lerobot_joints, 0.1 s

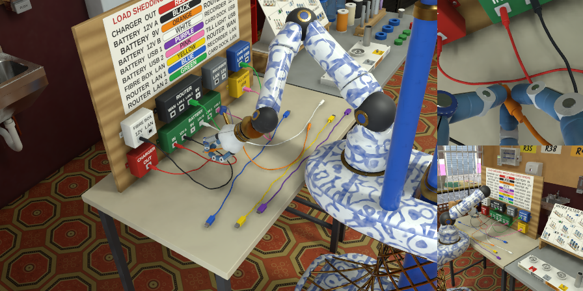R joints 22 56 76 137 55 -75 86, 484 227 106, 75 10 -65, -46 -63 -62, 7, tips 0 -12 144, 9 5 145, -11 5 145. Torso joints 557. Base. Camera -273 1089 975, 52 -61 -60, -80 -60 -8
{"j1.pos": 21.7, "j2.pos": 56.0, "j3.pos": 75.7, "j4.pos": 136.9, "j5.pos": 55.3, "j6.pos": -74.8, "j7.pos": 86.4, "grip.pos": 5, "thumb_x.pos": 0.0, "thumb_y.pos": -12.2, "thumb_z.pos": 143.7, "index_x.pos": 9.5, "index_y.pos": 4.5, "index_z.pos": 145.4, "middle_x.pos": -10.6, "middle_y.pos": 4.9, "middle_z.pos": 144.9, "t1.pos": 557.2, "forward.pos": 0.0, "left.pos": 0.0, "turn_left.pos": 0.0}

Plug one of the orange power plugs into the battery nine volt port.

{"j1.pos": 17.5, "j2.pos": 57.0, "j3.pos": 67.6, "j4.pos": 134.1, "j5.pos": 51.7, "j6.pos": -84.7, "j7.pos": 91.4, "grip.pos": 3, "thumb_x.pos": 0.0, "thumb_y.pos": -2.2, "thumb_z.pos": 138.5, "index_x.pos": -14.6, "index_y.pos": -3.4, "index_z.pos": 129.4, "middle_x.pos": 13.4, "middle_y.pos": -3.1, "middle_z.pos": 129.9, "t1.pos": 556.4, "forward.pos": 0.2, "left.pos": 0.0, "turn_left.pos": 0.0}
